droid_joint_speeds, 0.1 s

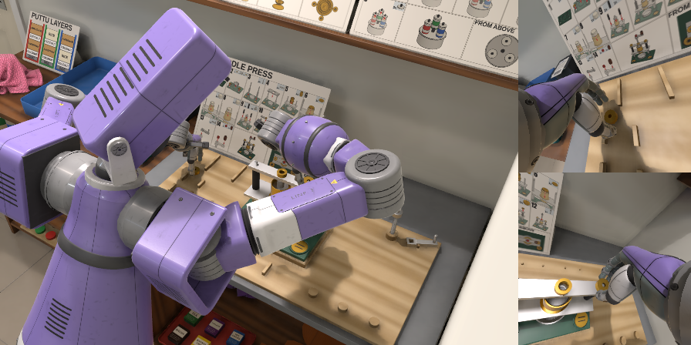R joints 130 47 -111 121 61 -86 107, 490 -179 230, 0 1 -100, 87 -49 -1, 22, tips 15 28 124, 23 65 125, 6 65 125, -10 41 57. L joints 98 47 -105 96 37 -64 95, 560 236 48, 0 0 -100, -91 -41 0, 54, tips 15 -12 125, 23 -81 126, 7 -81 126, -10 -41 66. Torso joints 472. Base. Camera -414 -585 1100, 65 39 -65, 52 -85 1

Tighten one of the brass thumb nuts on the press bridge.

[-0.10, -0.68, 0.06, -0.79, 0.87, -0.94, 1.65, 0.93, 0.000, 0.000, 0.000, 0.000, 0.000, 0.000, 0.000, 0.000, 0.000, 0.000, 0.000, 0.000, 0.01, 0.01, 0.00, 0.01, 0.00, 0.00, 0.00, 0.44, 0.000, 0.000, 0.000, 0.000, 0.000, 0.000, 0.000, 0.000, 0.000, 0.000, 0.000, 0.000, -0.002, 0.000, 0.000, 0.00]
